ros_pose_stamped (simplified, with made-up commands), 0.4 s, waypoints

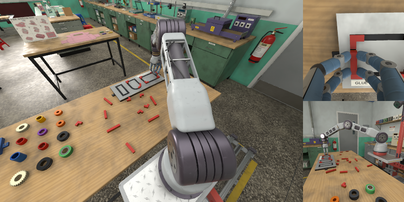R 923 -376 51, -1 0 -100, -3 100 1, 8, tips 18 -11 146, 18 13 146, -18 12 146, -18 -12 146. Base. Head -36 47. Camera 270 143 574, 55 -40 -74, -59 -81 0
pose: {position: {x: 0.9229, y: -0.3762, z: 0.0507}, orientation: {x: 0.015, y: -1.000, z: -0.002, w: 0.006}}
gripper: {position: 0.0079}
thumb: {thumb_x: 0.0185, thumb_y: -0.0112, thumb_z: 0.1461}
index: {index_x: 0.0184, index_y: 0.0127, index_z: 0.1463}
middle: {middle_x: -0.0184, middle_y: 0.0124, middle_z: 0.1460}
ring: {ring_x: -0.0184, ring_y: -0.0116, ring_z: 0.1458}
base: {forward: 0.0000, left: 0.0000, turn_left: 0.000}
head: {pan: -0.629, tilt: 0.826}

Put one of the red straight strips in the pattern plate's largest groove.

pose: {position: {x: 0.9231, y: -0.3773, z: 0.0405}, orientation: {x: 0.014, y: -1.000, z: -0.003, w: 0.005}}
gripper: {position: 0.0000}
thumb: {thumb_x: 0.0185, thumb_y: 0.0001, thumb_z: 0.1408}
index: {index_x: 0.0184, index_y: -0.0032, index_z: 0.1391}
middle: {middle_x: -0.0184, middle_y: -0.0035, middle_z: 0.1388}
ring: {ring_x: -0.0184, ring_y: 0.0032, ring_z: 0.1389}
base: {forward: 0.0000, left: 0.0001, turn_left: 0.000}
head: {pan: -0.627, tilt: 0.826}
